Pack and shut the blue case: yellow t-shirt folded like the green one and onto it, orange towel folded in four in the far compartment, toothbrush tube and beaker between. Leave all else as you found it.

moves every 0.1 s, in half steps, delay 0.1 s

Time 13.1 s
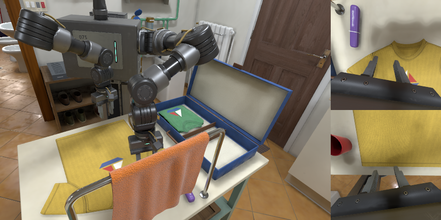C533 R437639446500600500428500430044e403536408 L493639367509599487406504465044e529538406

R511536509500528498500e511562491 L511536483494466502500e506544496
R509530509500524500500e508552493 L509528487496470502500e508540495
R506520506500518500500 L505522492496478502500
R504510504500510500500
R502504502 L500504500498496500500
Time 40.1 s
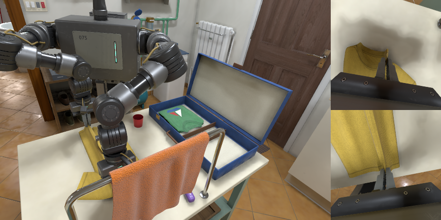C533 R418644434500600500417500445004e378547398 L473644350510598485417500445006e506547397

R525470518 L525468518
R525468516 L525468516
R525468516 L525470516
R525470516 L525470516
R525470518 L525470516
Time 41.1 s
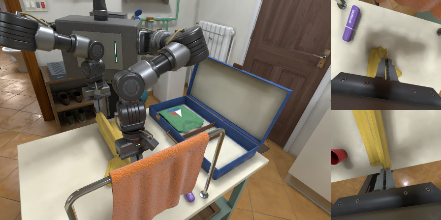C533 R430629442499600500417499444004e392534404 L486629358510598485417500445006e522536404

R527472518 L527472518e529474518
R525472518 L525470518e529476518
R525472518 L528472520e529482518
R527472518 L527472518
R527474518 L528474520
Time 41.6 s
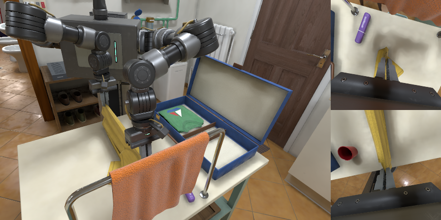C533 R437622447499600500417499445004e398528408 L493622363510598485417500445006e530530408

R530474520 L527472518
R528474520 L527474518
R527474518 L527474518
R521480516 L523478516
R517484511 L517484511
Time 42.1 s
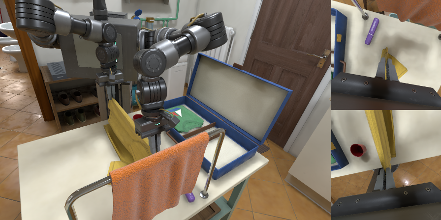C533 R444616451499600500417499445004e403524412 L499616367510598485417500445006e537526413

R509492507 L508492505
hold
R500500500
hold
hold
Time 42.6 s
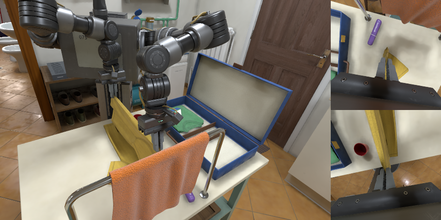C533 R445615452500600500417500445004e404523413 L500615368510598485417500445006e538526414

hold
hold
hold
hold
hold
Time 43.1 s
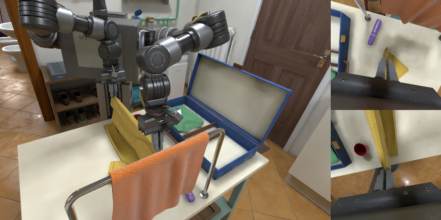C533 R445615452500600500417500445004e404523413 L500615368510598485417500445006e538526414

hold
hold
hold
hold
hold
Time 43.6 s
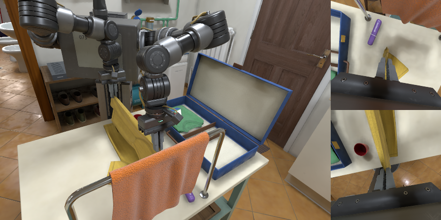C533 R445615452500600500417500445004e404523413 L500615368510598485417500445006e538526414

hold
hold
hold
hold
R498506500 L498504500
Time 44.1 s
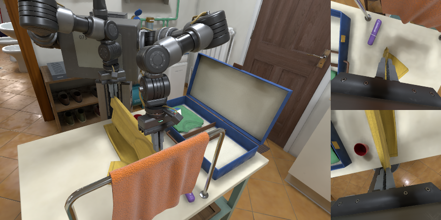C533 R445615452500600500417500445004e404523413 L500615368510598485417500445006e538526414

R496514498 L496512498
R494522496 L494522494
R490528495 L491528491
R485530491 L487530489
R483528489 L483528489
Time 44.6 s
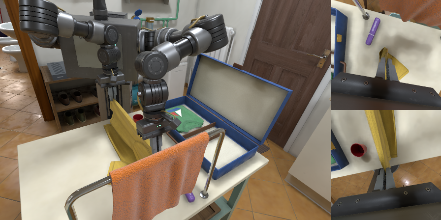C533 R443620451499600500417500445004e404527411 L499620367510598485417500445006e536529412

R481524487 L481526489
R479522488 L479524488
R477522486e483510489 L479522486
R477522486 L479522486
R477522486 L479522486
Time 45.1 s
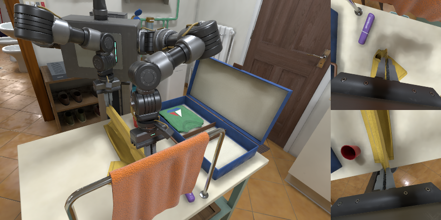C533 R438626447499600500417500444004e400531408 L494626363510598485417500445006e531533408

R479524488 L479522488
R481526487 L481524487e477514486
R481526487 L481526487e477510488
R481526489 L483526487
R481526489 L481526489
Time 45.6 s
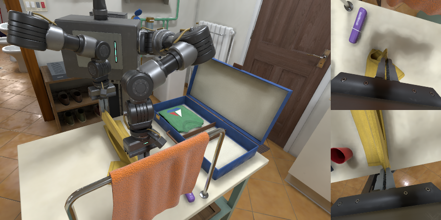C533 R433632444500600500417500445004e396536405 L489632360510598485417500445006e525537404

R481524487 L481526487
R481524487 L479524488
R479524488 L479524486
R477522486 L479522486
R477520486 L477520486
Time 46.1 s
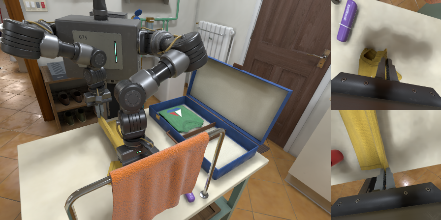C533 R428638441500600500417500445004e392542402 L484639357510598485417500445006e519542401

R475518484502500498500 L477518486502500498500
R475516484504500496500 L475514484504500496500
R475514484504500494500 L475512484504498494500
R475514484503500492500 L475514484503498492500
R475514486505500492500 L477514484505498492500
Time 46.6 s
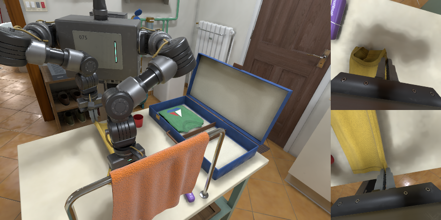C533 R422643437503600502417504445004e380546398 L478643353514598488417505444006e508546398

R477514486505500492500 L477514484505500492500
R477516484505500492500 L477516486505500492500
R477516486505500492500 L477518486505500490500
R477518486507500489500 L479518486505498490500
R479518486507500489500 L479518486507498489500
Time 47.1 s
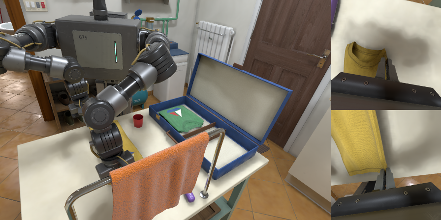C533 R417647433511599508418513445004e364553396 L472647349521597493418514444006e492551396

R479518486507502489500 L479518486507498487500
R477516486507500487500 L477516486507500487500
R477514488507500487500 L479516488507500487500
R481512489507500489500 L483514489507498489500
R487508493505500492500 L485508491503498492500
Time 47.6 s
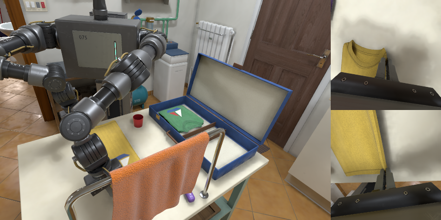C533 R411651430521597514419525446004e346560397 L467651346531595500421526445006e469563399

R494504494504500496500 L491502493
hold
hold
hold
hold
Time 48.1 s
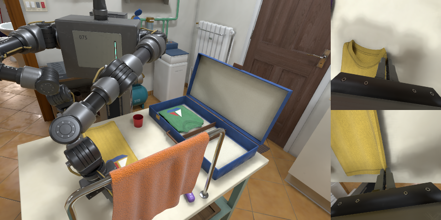C533 R411651429522596515420527447004e342562398 L466651345532595500421527444006e464566400

hold
R498500500500500500540 L500498500500500500540
R498500500500500500540 L500498500500500500540
R498500498500500500540 L498498498500500500540
R496498498500500502535 L496498498500502500540
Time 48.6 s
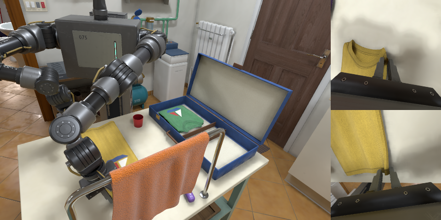C533 R410651429522596515420527447035e342562398 L466651345532595500421527444027e463566400

R496496498498500502500 L494498498498502502529
R498494498498500502500 L496496498
R500494498498500502500 L500494498498500502500
R498494498498500502500 L498494498498500502500
R498496500498500502500
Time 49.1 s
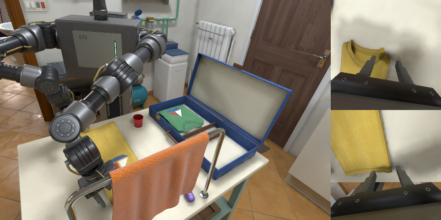C533 R410650428521597514419525446056e343560398 L465650344531595499421525445056e465564400

R498498500498500502500 L498496500498500502500
L500498500500500502500
hold
hold
hold
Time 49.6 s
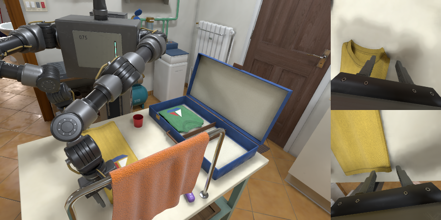C533 R409650429520597513419524446056e344559397 L465650344530595499420524445056e466564399

R500484500500502502500 L502484506498498502500
R504466498498504504500 L505468512494496504500
R507448491498510506500e526438500 L510448525491490509500
R513444487499516508500 L511442539489484511500e607418488
R516448479501526508500 L516444553489476513500e606418496
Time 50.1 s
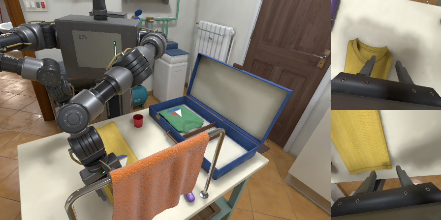C533 R410641427517598511415520451056e347549397 L467642348526597495423517439056e482551396

R520458474505532508500 L519458561491470513500e595432505
R520470470504536506500 L519470563493466511500e581446510
R519476466504536506500 L521476563495462510500e573462510
R519482466504536506500 L521480561497462508500e561470511
R522484468504536506500 L521484559499462508500e551472512
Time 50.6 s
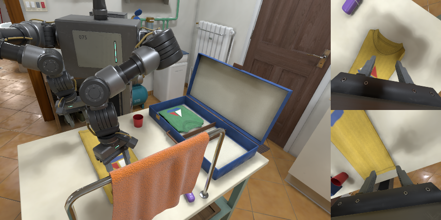C533 R416633419514598510403516482056e351541398 L471633365518598494445505417056e503538399

R524486468504536504500 L517488557498462506500e547478512
R522488468504538504500 L515490557498462506500e545486511
R521492466504538504500 L512494555498462506500e537486511
R521494466504536504500 L508496552498464506500e527480512
R521496466504536504500 L504498550500462504500e521486508
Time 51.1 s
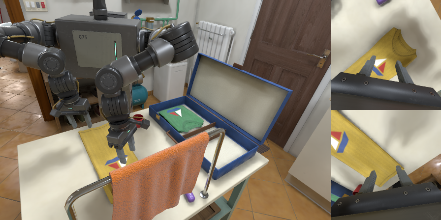C533 R421631411514599509401513511056e355540398 L474631377514599497471501404056e513533402

R521498466506536504500 L500498548500462504500
R523502466506538504500 L498500548500462504500
R525504464504538504500 L496504546500464502500
R527504464504536504500 L495506544500464502500
R525506464504536504500 L495508544500462502500
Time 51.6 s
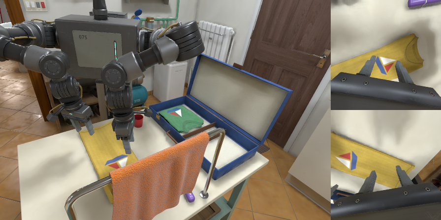C533 R427631403514599510410509542056e360542397 L474632388512599500503500400056e516534402

R525508464504536504500 L494508547498462502500
R525510464504536504500 L491510545500464502500
R527514462504536504500 L489514543500464502500
R527516464504536504500 L487516541500462502500e496512496
R527520462504538504500 L485520541500462500500
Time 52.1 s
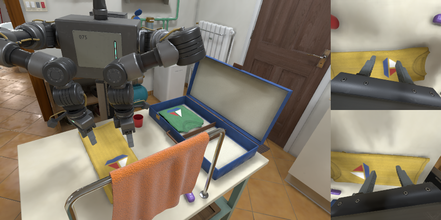C533 R434634393514599510427503568056e367546397 L472634399510599503535499406056e518537402

R527520464504536502500 L485520539500464500500
R522518468504530502500 L486518531500470500500
R516514477502522502500 L488514523500478502500
R509508487500512502500 L493508513502488502500
hold
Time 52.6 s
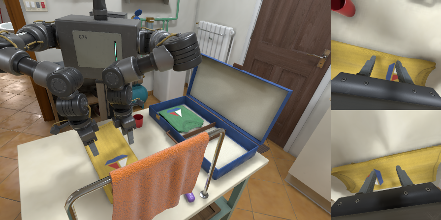C533 R438638387514599510444499583056e373551397 L468638406509599505555500416056e516541401

hold
hold
R500506500 L498506500
R500512500498500500500 L498514500498500500500
R502522500498500502500 L498522498
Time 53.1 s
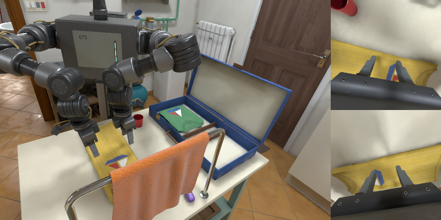C533 R438639387514599509445500583056e373551397 L468640406509599506555500417056e516542400

R500528500 L498526498
R500532500498500504500 L498530498500500502500
R500532500 L496532500
R502530502498500502500 L498532498498500502500
R500530502 L498532500
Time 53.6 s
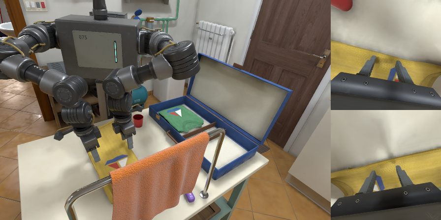C533 R439647387511599508445500583056e376556397 L468647406508600505555500417056e515548399

R498530500e504514500 L500530498
R498532500 L498530500e494518496
R500526500 L500526500
R500518500 L500518500
R500510500 L500512502
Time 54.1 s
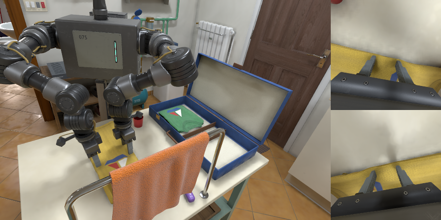C533 R439653387511599508445500583056e377560397 L467654406507600504555500417056e514553399

hold
hold
hold
R500506500500500500497 L500506500500500500497
hold
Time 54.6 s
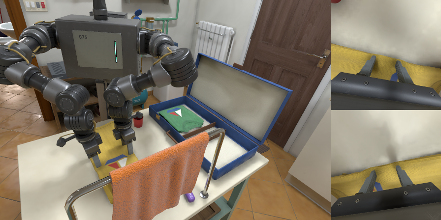C533 R439653387511599507445500583056e377560397 L467654406507600504555500417053e514553399

R500504500500500500497 L502506500500500500497
R500504500500500500497
L502506498500500498497
R500506498502500500497
L502506500500500498497
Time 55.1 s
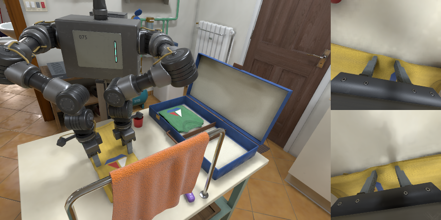C533 R439653387511599507445500583048e377560397 L467654406507600504555500417048e514553399

R500504500500500500497
L502506498500500500497
R500506500500500500497
L502506498500500500497
R500504500502500500497
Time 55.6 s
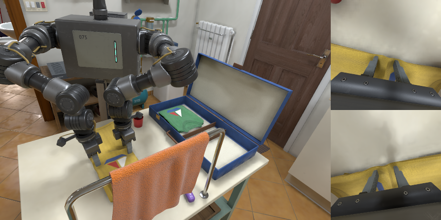C533 R439653387511599507445500583041e377560397 L467654406507600505555500417041e514553399

L502506500500500498497
R500506498500500500497
L502506500500500500497
R500506500500500500497
L502506498500498500497
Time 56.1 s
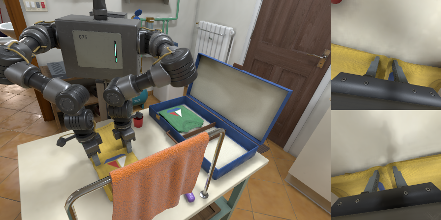C533 R439653387511599507444501583036e377560397 L467654406507600505555500417037e514553399

R500506500502500502497
L502506498500500498497
R500504500500500500497
L502506500500500500497
R500506500500500500497
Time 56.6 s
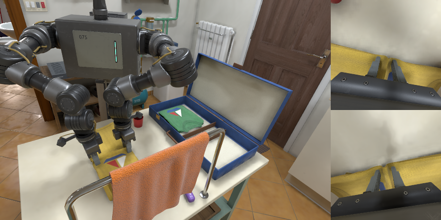C533 R439653387511599507444500583031e377560397 L467654406507600505555500417030e514553399

L502506500500500500497
R500504500502500500497
L502506498500500498497
R500506498500500500497
R500506498500500500500 L502506498500500500497
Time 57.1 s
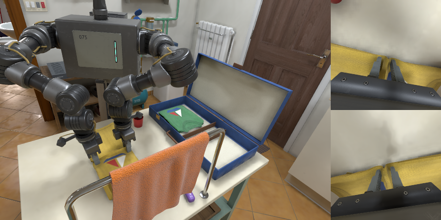C533 R439653387511599507444500583024e377560397 L467654406508600505555500417026e514553399

R500504500500500500497
L502506500500500500497
R500506500502500500497
L502506500500500498497
R500504500500500500497
